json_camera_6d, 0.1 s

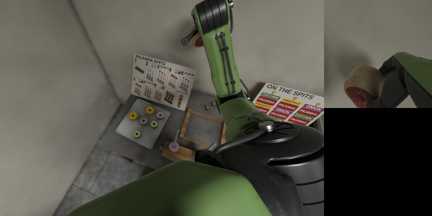R 162 -296 540, 47 8 88, -32 -92 25, 48, tips 15 14 125, 21 77 125, 4 77 126, -13 74 121. Base. Camera 893, 0 -49 -87
{"arm": {"position": [0.162, -0.296, 0.540], "rotation": [-0.824, 0.396, 0.405, -0.317, -0.915, 0.248], "gripper": 0.048, "thumb": [0.015, 0.014, 0.125], "index": [0.021, 0.077, 0.125], "middle": [0.004, 0.077, 0.126], "ring": [-0.013, 0.074, 0.121]}, "base": [0.000, 0.000, 0.000]}

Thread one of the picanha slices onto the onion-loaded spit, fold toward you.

{"arm": {"position": [0.163, -0.295, 0.536], "rotation": [-0.824, 0.393, 0.408, -0.316, -0.917, 0.245], "gripper": 0.033, "thumb": [0.014, 0.028, 0.123], "index": [0.021, 0.069, 0.124], "middle": [0.004, 0.071, 0.124], "ring": [-0.012, 0.073, 0.121]}, "base": [-0.020, 0.000, 0.019]}
